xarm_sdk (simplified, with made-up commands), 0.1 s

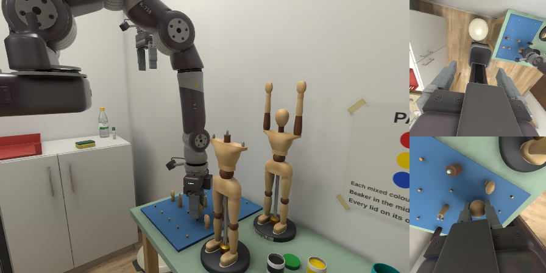R 374 -264 42, 0 0 -100, -80 -60 0, 33. L 401 103 490, 0 0 -100, 0 -100 0, 94. Base. Camera 24 -757 400, 60 77 -21, 79 -61 0
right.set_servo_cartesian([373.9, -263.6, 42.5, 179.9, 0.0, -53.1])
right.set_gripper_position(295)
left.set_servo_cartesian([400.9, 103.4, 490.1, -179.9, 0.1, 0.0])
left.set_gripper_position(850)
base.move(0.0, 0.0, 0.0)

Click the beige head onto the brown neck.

right.set_servo_cartesian([375.2, -268.7, 82.5, 179.9, 0.0, -53.1])
right.set_gripper_position(205)
left.set_servo_cartesian([400.7, 103.7, 490.1, -180.0, 0.2, 0.0])
base.move(-0.2, -0.1, 0.0)
